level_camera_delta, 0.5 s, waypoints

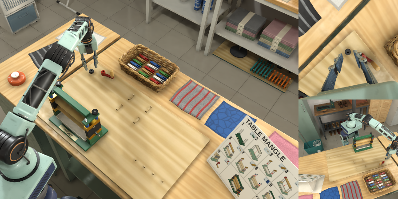R -285 1180 1151, 0 100 0, 92 0 39, 43. Base. Camera 1253, 3 79 61, 100 -3 0

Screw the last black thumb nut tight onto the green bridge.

R499537502499500499500 B500500500
